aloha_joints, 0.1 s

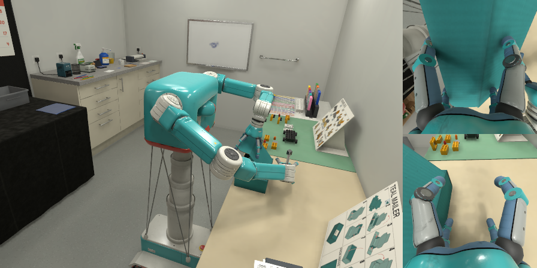R joints 62 30 -71 62 137 -43 53, 540 2 863, 2 89 -46, 69 -34 -63, 109, tips 0 -61 124, 61 0 124, 0 61 123, -62 0 123. L joints 84 22 -71 96 93 -93 -46, 354 -2 947, -16 1 -99, 72 69 -11, 126, tips 0 73 123, 73 0 123, 0 -74 123, -74 0 123. Torso joints 446. Base. Camera 474 -1134 1511, -28 87 -41, 94 33 5
[1.464, 0.383, -1.232, 1.684, 1.630, -1.621, -0.806, 1.00, 0.000, 0.073, 0.123, 0.073, 0.000, 0.123, 0.000, -0.074, 0.123, -0.074, 0.000, 0.123, 1.083, 0.519, -1.235, 1.089, 2.398, -0.752, 0.918, 0.87, 0.000, -0.061, 0.124, 0.061, 0.000, 0.124, 0.000, 0.061, 0.123, -0.062, 0.000, 0.123, 0.446, 0.000, 0.000, 0.000]

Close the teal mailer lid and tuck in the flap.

[1.460, 0.384, -1.258, 1.705, 1.567, -1.596, -0.789, 0.95, 0.000, 0.071, 0.124, 0.072, 0.000, 0.123, 0.000, -0.073, 0.123, -0.071, 0.000, 0.124, 1.084, 0.516, -1.234, 1.081, 2.399, -0.757, 0.915, 0.87, 0.000, -0.062, 0.124, 0.061, 0.000, 0.124, 0.000, 0.061, 0.123, -0.062, 0.000, 0.123, 0.446, 0.000, 0.000, 0.000]
